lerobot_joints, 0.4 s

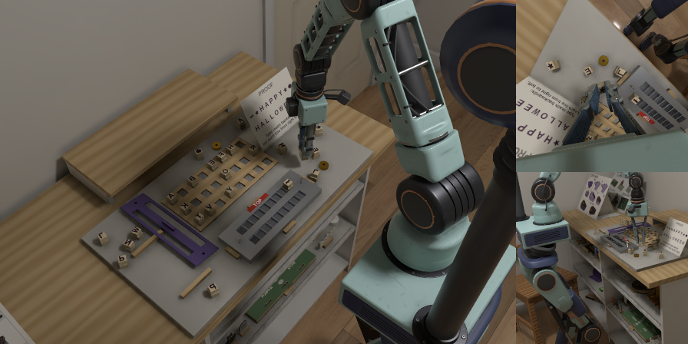R joints 14 33 -10 118 12 30 92, 423 -164 86, 1 0 -100, -81 58 0, 15. Torso joints 392. Base. Camera -126 626 1095, 44 -49 -76, -76 -65 -2
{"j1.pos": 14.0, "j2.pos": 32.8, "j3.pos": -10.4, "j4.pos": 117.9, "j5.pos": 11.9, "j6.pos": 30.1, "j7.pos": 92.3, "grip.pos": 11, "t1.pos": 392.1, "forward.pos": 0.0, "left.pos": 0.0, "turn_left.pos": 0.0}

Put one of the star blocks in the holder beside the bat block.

{"j1.pos": 18.2, "j2.pos": 27.8, "j3.pos": -2.1, "j4.pos": 119.9, "j5.pos": 1.8, "j6.pos": 32.2, "j7.pos": 64.2, "grip.pos": 6, "t1.pos": 392.0, "forward.pos": -0.1, "left.pos": -0.1, "turn_left.pos": 0.0}
